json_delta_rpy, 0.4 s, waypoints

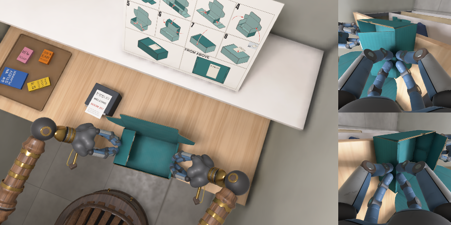R 606 -276 82, -2 75 -66, 64 52 57, 17, tips 0 -18 179, 18 0 179, 0 18 179, -19 0 179. L 578 -10 94, 12 -75 -66, -72 39 -57, 19, tips 0 18 179, 18 -1 179, 0 -21 180, -18 0 178. Base. Camera 573 -262 1134, 21 8 -97, 35 -94 0

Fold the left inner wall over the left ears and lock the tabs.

{"right": {"position": {"x": -1.4, "y": 2.7, "z": -9.6}, "rotation": {"roll": -0.6, "pitch": 0.1, "yaw": -0.1}, "grip": 0.01, "thumb": {"thumb_x": 0.0, "thumb_y": 0.5, "thumb_z": 0.4}, "index": {"index_x": 6.4, "index_y": -14.0, "index_z": 2.9}, "middle": {"middle_x": -10.7, "middle_y": -5.0, "middle_z": -2.9}, "ring": {"ring_x": 0.3, "ring_y": 2.2, "ring_z": 0.0}}, "left": {"position": {"x": -0.8, "y": -3.1, "z": -16.7}, "rotation": {"roll": 4.0, "pitch": 0.3, "yaw": 0.0}, "thumb": {"thumb_x": 0.0, "thumb_y": -0.2, "thumb_z": -0.1}, "index": {"index_x": 9.1, "index_y": 1.3, "index_z": 4.2}, "middle": {"middle_x": 0.0, "middle_y": 1.2, "middle_z": -1.1}, "ring": {"ring_x": -0.1, "ring_y": 0.2, "ring_z": 0.0}}, "base": {"forward": -0.1, "left": 0.0, "turn_left": 0.0}}
